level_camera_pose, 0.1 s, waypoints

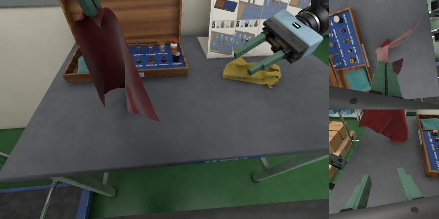R 204 204 306, -83 51 -22, -35 -16 92, 49. L -117 75 264, 17 98 14, -37 20 -91, 2. Base. Head -4 53. Camera 354, 0 80 60, 100 0 0
R551551327417551478465484592049 L471519316517598514463520409002 B500500500 E500500

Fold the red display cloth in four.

R549551326412545482474488596049 L472515316517597517478520405002
